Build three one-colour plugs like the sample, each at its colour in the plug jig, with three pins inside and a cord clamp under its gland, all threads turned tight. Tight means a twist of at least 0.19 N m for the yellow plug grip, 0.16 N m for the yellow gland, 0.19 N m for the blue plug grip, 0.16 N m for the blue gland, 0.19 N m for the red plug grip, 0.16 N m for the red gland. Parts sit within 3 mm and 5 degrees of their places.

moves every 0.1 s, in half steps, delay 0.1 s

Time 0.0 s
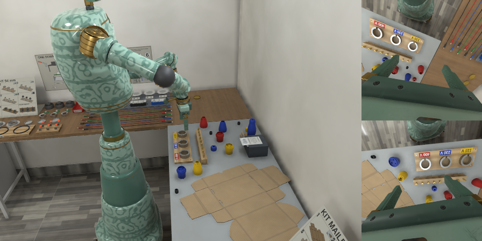C530 R492705593500600501480499598110e477611533 L478691664500600501480499598110e407653665

hold
L502498498500502500500
L509498491498508498500
L523496476495518495500e515496518
L535492462495530493500e527492530
L543492451493542491500e538486539
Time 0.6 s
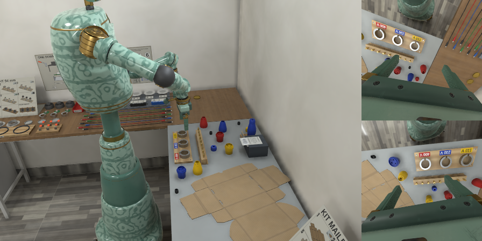C530 R492705593500600501480499598110e477611533 L480690662502600499486501599110e409653667

L544496445491552491500e546478550
L539502448491560493500e552470561
L530510459491562497500e557462568
L521522481494558501500e558456572
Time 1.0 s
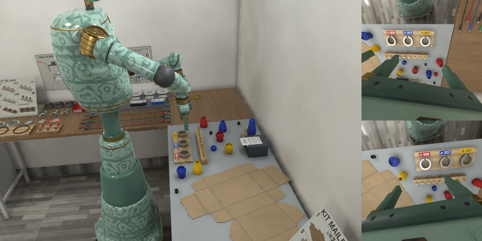C530 R492705593500600501480499598110e477611533 L489690651505600493522506597110e418648676

R498498500 L514530510497554505500e554448577
L507536543499546508500e551438579
L506538578499536508500e545430582
L509536610501526508500e537428581
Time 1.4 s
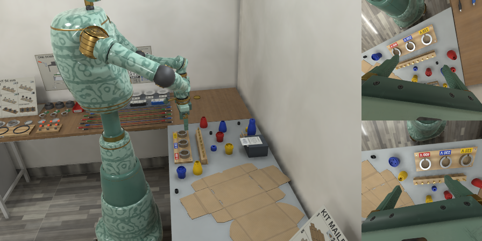C530 R492705593500600501480499598110e477611533 L492696652498600491557509581110e430638691

L515528637503514506500e528426577
L517514651504506501500e519428570
L518502655506500497500e510430563
L517494651507496495500e504440552
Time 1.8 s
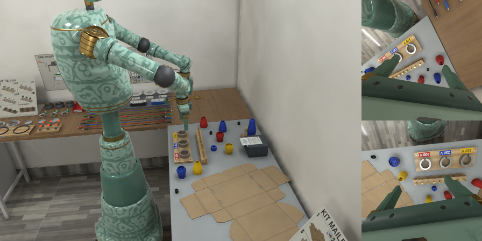C530 R492705593500600501480499598110e477611533 L495702679493600493567510574110e436623707

L515486637509492493500e501448544
L512482616507492491500e498456537
L507484588505494493500e496468527
L504488554503496495500e498482514
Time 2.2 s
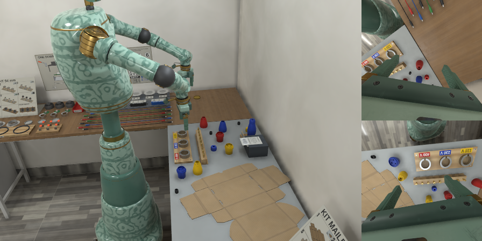C530 R492705593500600501480499598110e477611533 L498700707498600498564503577110e436611717

L502494524
hold
hold
hold
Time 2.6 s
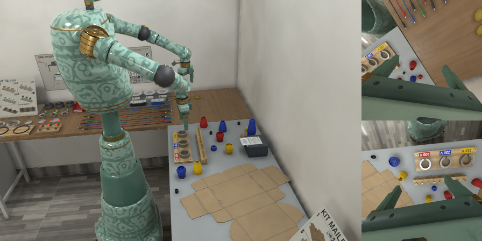C530 R492705593500600501480499598110e477611533 L499698714500600499563500578110e436609719

hold
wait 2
L498500498
hold
hold
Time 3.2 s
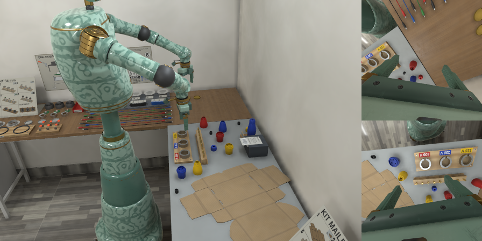C530 R492705593500600501480499598110e477611533 L499698714500600500563500578110e436609719

hold
R500502500 L500500500
R500512500e507504505 L500512498e492526499
R498530500e511514508 L500528498e486556500
R498544500e511528508 L498546500e484574498
R500552500e507536509 L500554502e489576492
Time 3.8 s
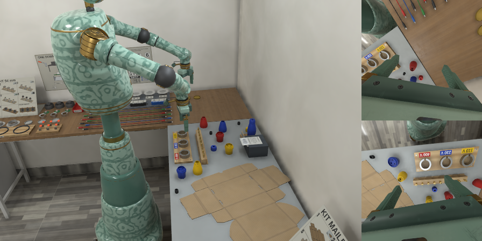C530 R492708593500600501480499598110e478613534 L499701714500600500563501578110e434614718

R502554500e506536511 L500554500e492572489
R500546498e507534509 L500546498e493564493
R500544498e507534507 L500544498e491562495
R498538500e509530505 L500540500e491560497
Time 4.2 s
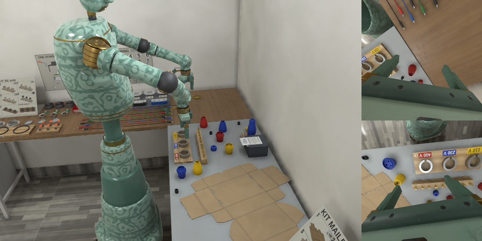C530 R492719593500600501480499598110e480620536 L499713714500600500563501578110e432630717

R500526500e510522502 L500528500e490554502
Re508506501 Le490532502
L498500500
hold
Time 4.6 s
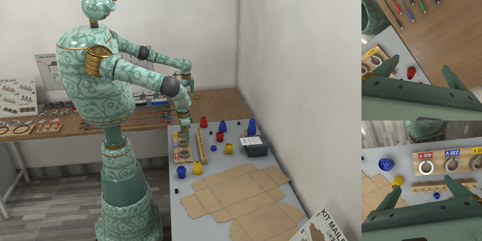C530 R492725593500600501480499598110e482625536 L499719714500600500563500578110e430640717

hold
hold
hold
hold
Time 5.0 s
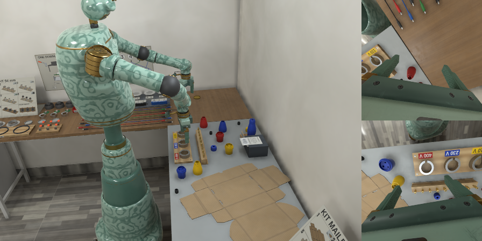C530 R492725593500600501480499598110e482624537 L499718714500600500563500578110e430640717

hold
Re502502498 Le499506504
L500498500
Re503504495 Le497510507
Re503504495 Le497510509
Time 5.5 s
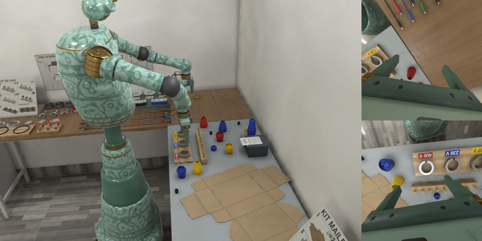C530 R492725593499600501480499598110e482625536 L499718714500600500563500578110e430641717

R498498500e505506493 Le496514511
Re505506493 Le496512511
Re505508493 Le496514511
Re505508493 Le498514510
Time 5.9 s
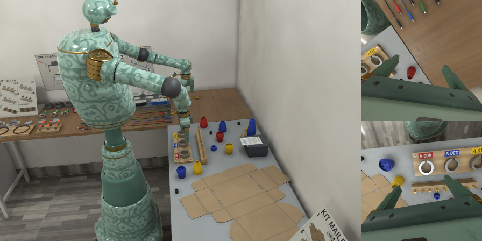C530 R492725593500600501480499598110e483626535 L499718714500600500563500578110e429643719

Re505510493 Le496516513
Re507510491 Le496518513
Re507512491 L500498500e496520515
Re507512491 Le498520514
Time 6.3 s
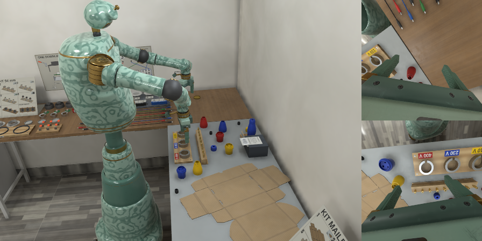C530 R492725593500600501480499598110e484628534 L499718714500600500563500578110e429647722

R498500498e507512491 Le498522514
Re507512491 Le498522514
Re507514491 Le498524514
Re507516491 Le500524514
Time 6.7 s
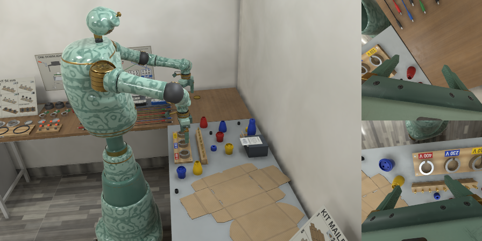C530 R492725593500600501480499598110e485630531 L499718714500600500563500578110e428651725

Re507516491 L500498500e500524514
R498498500e507516491 Le500524514
Re507516491 Le500524514
Re507518491 Le502524514
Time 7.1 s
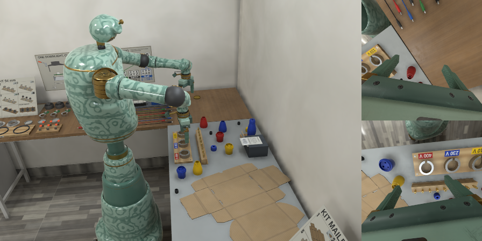C530 R492725593500600501480499598110e487634529 L499718714500600500563500578110e428656728

Re507518491 Le502526514
Re507518491 Le502526514
Re507520493 Le504526514
Re505520491 Le504526514
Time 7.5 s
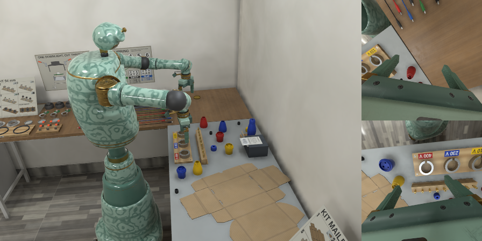C530 R492724593500600501480499598110e488637527 L499718714500600500563500578110e428662731

Re505520493 Le504526512
R498500500e505518493 Le506522511
Re505518493 Le506522511
Re505520493 Le506522511
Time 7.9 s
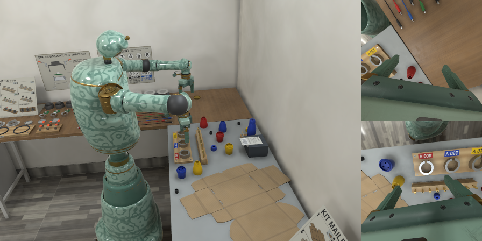C530 R492724593500600501480499598110e489641525 L499718714500600500563500578110e429667734

Re505520493 Le506522511
Re505520495 Le506522511
R498500500e505520495 L498498500e508522511
Re505522495 Le508524511
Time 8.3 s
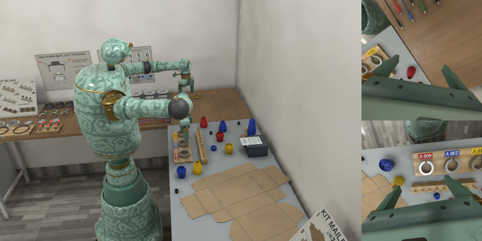C530 R492724593500600501480499598110e490645524 L499718714500600500563500578110e430672736

R498500500e505522493 Le507522509
Re505520495 L500500500e509520509
Re505520495 Le509520509
Re505522495 Le509520509
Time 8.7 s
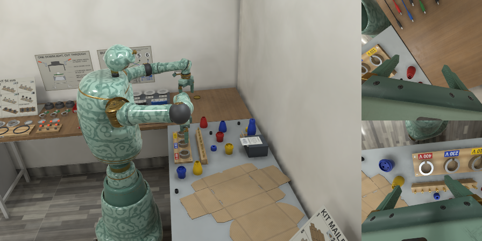C530 R492724593500600501480499598110e491650523 L499718714500600500563500578110e432676738

Re505522495 Le509520509
Re505522495 Le509520509
R498500498e506522497 Le509520509
Re506522497 L500500500e509518509
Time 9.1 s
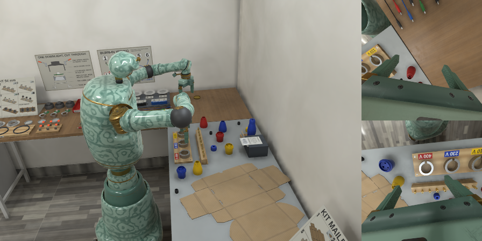C530 R492725593500600501480499598110e492654521 L499718714500600500563500578110e434681740

Re508524497 Le511520508
Re508524499 Le511518506
Re506518499 Le509514505
R498502500e506516499 L498500500e507512505
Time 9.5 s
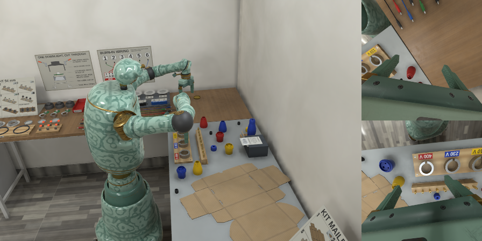C530 R492725593500600501480499598110e493659521 L499718714500600500563500578110e436685742

Re504516499 Le507512503
Re504516499 Le507510503
Re504512499 Le507508503
Re504512499 Le507508503
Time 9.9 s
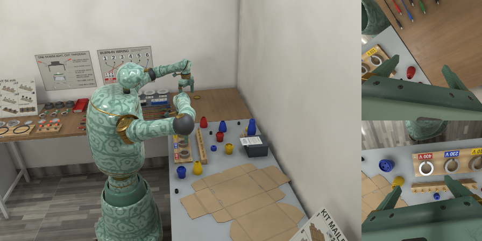C530 R492725593500600501480499598110e494662520 L499718714500600499563500578110e437687743

L500500500
Re504510499 Le504506501
hold
Re504510499 Le504508501
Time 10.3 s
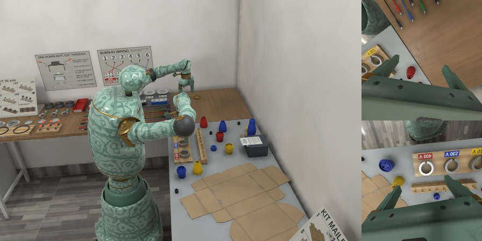C530 R492725593500600501480499598110e495664520 L499718714500600499563500578110e438688743

R500502500 L500500500502500500500
hold
hold
R498500500
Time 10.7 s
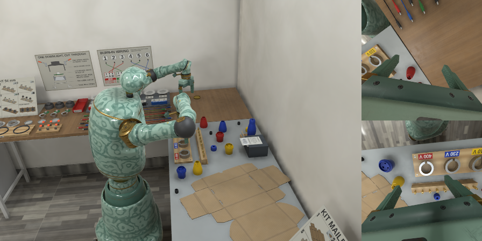C530 R492725593500600501480499598110e495665520 L499718714500600500563500578110e438689744

hold
hold
hold
R531502503500508500460
R564506510500520500460
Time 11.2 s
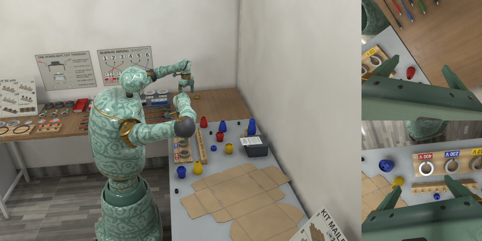C530 R492725593500600501480499598110e495665520 L499718714500600500563500578110e438689743

R596512518500534500477
R611514522500546500500
R619514522500554500500
R618514520500556498500
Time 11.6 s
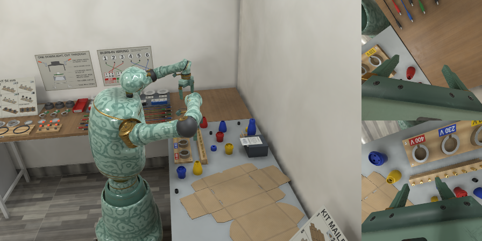C530 R510727596499600500503500600066e498667525 L499718714500600500563500578110e438689743

R623512522500556498500
R621514522500554498500
R619516522501554496500
R616524521501554496500
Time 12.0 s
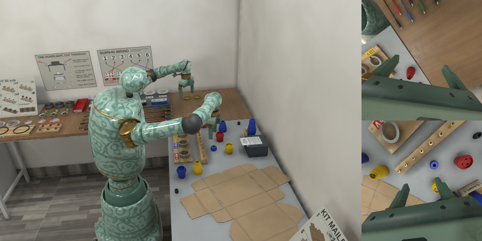C530 R535730601498600500541501591066e503671536 L499718714500600500563500578110e438689743

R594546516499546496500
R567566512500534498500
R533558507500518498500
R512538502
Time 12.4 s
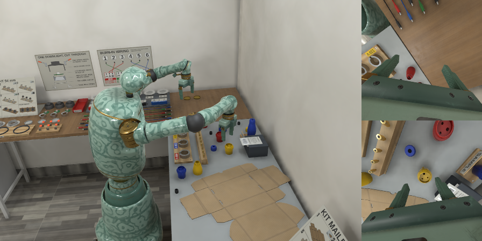C530 R554740604498600500568501573066e507678550 L499718714500600500563500578110e438689743

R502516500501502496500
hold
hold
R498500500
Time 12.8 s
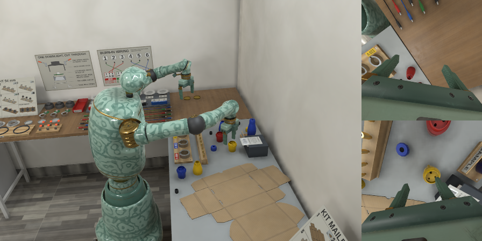C530 R556745604500600500571500570066e507681551 L499718714500600500563500578110e438689743

R498500500
R505502507500494500500
R521504521500482500500
R531510532500472500500
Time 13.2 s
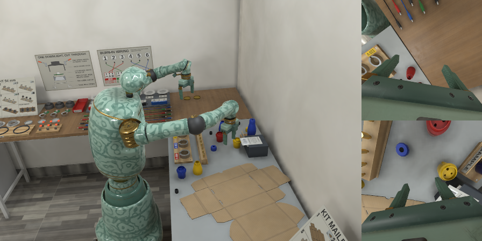C530 R557745605500600500570500572066e507682552 L499718714500600500563500578110e438689743

R531516534500472498500
R524516527500478498500
R517514516500484498500
R509516509
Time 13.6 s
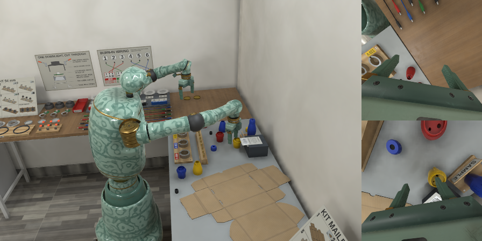C530 R562748611499600500556500583066e507686565 L499718714500600500563500578110e438689743

R505530503500496500500
R502538502
R500536500
R500526500
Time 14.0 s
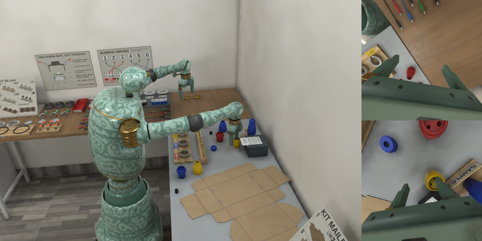C530 R564753612499600501552500585066e506690569 L498718714500600500563500578110e438689743

R498502500500500500500
R498500500
hold
hold
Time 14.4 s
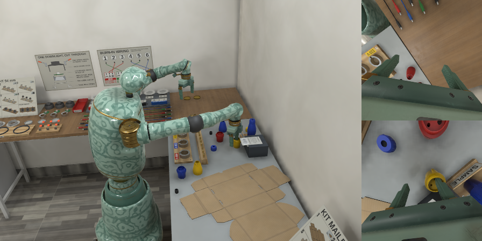C530 R564754612500600501552499585066e506690569 L499718714500600500563500578110e438689743

hold
R498472498
R498446498498500500500
R498432498
R496440501498500500500
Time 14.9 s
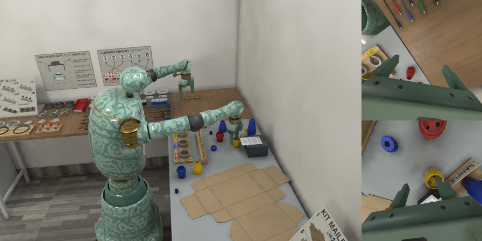C530 R564749612500600501552500585066e506686568 L499718714500600500563500578110e438689743

R498464500
hold
R500498498
hold
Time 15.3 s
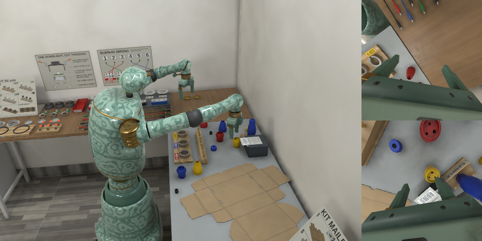C530 R564741612500600500552500585066e506682569 L499718714500600500563500578110e438689743

hold
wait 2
R498498498
hold
hold
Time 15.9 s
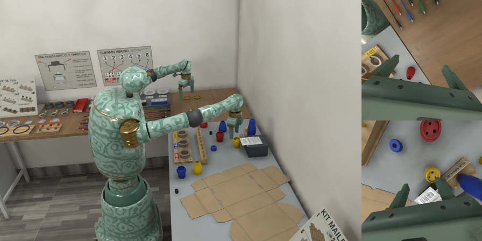C530 R564740612500600500552501585066e506682569 L499718714500600500563500578110e438689743

hold
B500497497
B500488489
B501475478
B501463467
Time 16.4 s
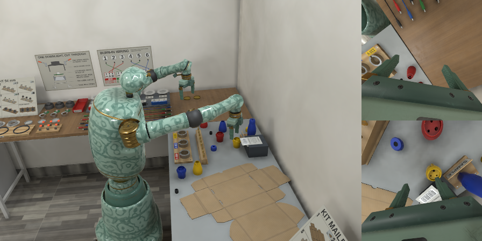C530 R564740609500600499553501585066e506682566 L500719712500600500564500577110e440689741

B500452457
B500444450
B500438445
B499434441
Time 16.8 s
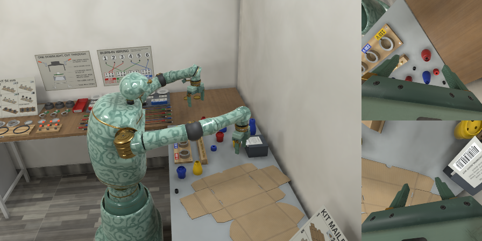C530 R567740569499600499563501578066e503682534 L515719679500600500572500569110e459689716

B499436442
B499439445
B500444451
B501453458
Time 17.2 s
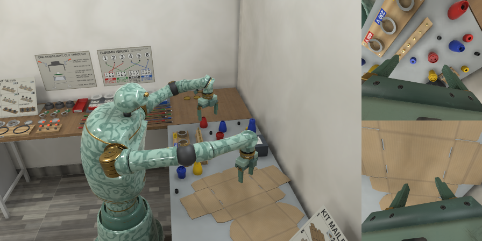C530 R562741513499600500575500566066e494682489 L530718630500600500583500556110e480689676

B501463467
B500476479
B500489491
hold
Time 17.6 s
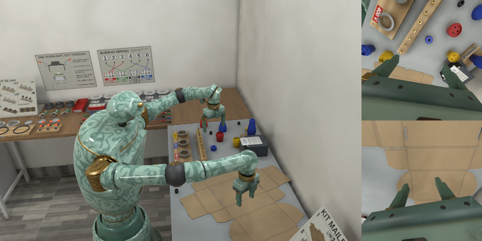C530 R555741481499600500581500559066e485682464 L534718600500600501588500548110e490689652

hold
hold
hold
hold
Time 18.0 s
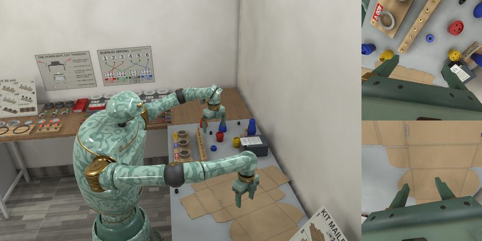C530 R554741481499600500581501558066e484682464 L534718600500600500588500547110e490689651

hold
hold
hold
L518510511500494500460e500500500
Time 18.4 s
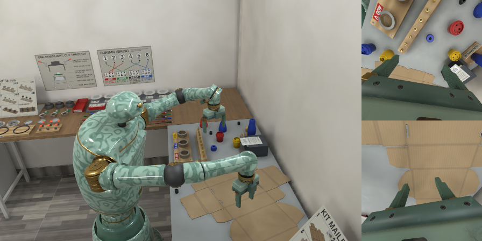C530 R554740481499600500581501558066e484682464 L534718600500600500588500547110e490689651

L540524522500488500460e502506498
L562538535500480500460
L575546541500472500486
L582550546500468498500
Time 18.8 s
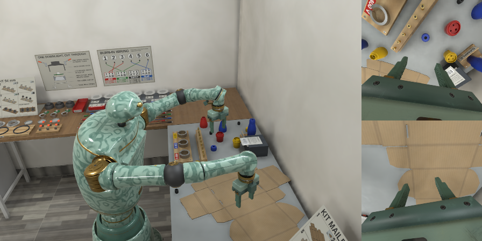C530 R554740481500600500581500558066e484682464 L542723604500600500584500554070e491690650

L584550546502468498500
L584550548502466498500
L582548544500468498500
L566540536500476498500
